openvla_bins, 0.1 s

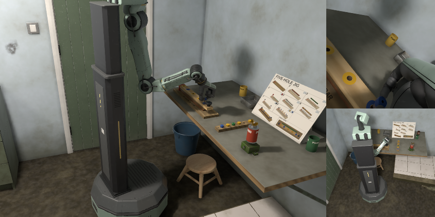R 282 -54 1895, -1 90 44, 78 -27 56, 6, tips 22 38 128, 24 72 130, 8 54 76, -14 51 68. Base. Camera 854, 2 -90 -43

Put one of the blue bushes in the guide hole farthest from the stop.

128 129 128 128 128 127 0 128 128 128 128 128 128 128 128 128 128 128 128 128 128 128
